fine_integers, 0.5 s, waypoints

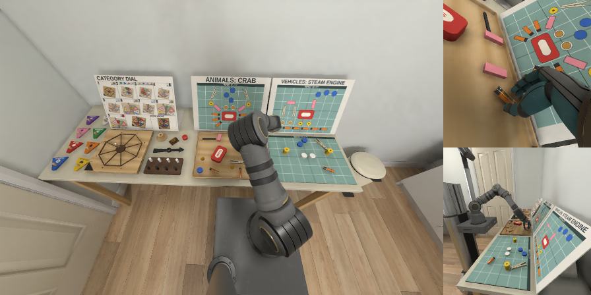R 540 35 30, -1 0 -100, 75 66 0, 24, tips 13 21 105, 18 58 105, 4 58 105. Base. Camera 11 162 700, 56 2 -83, 4 -100 0
53965,3498,2965,-12848,-28601,-12,2445,1266,2059,10481,1778,5753,10537,391,5776,10514,0,0,0

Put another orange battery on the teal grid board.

53997,3515,1718,-12858,-28624,-23,2260,1275,2413,10482,1780,5505,10537,392,5528,10512,2,-2,0
